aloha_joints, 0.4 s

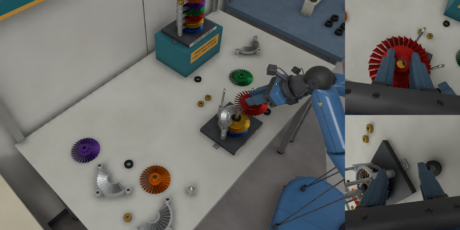R joints -16 -16 118 -2 -57 -113, 477 -106 79, 69 17 -71, -52 -57 -64, 52. L joints -28 4 130 -20 -93 -160, 518 69 249, 71 1 -71, 1 -100 -1, 27. Torso joints 705. Base. Camera 425 783 1004, 30 -54 -78, -88 -48 -1
[-0.488, 0.079, 2.272, -0.348, -1.630, -2.798, 0.29, -0.287, -0.279, 2.052, -0.040, -0.989, -1.966, 0.55, 0.705, 0.000, 0.000, 0.000]

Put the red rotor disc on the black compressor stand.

[-0.489, 0.078, 2.273, -0.349, -1.630, -2.798, 0.00, -0.345, -0.300, 2.042, -0.195, -0.980, -2.679, 0.55, 0.705, 0.000, 0.000, 0.000]
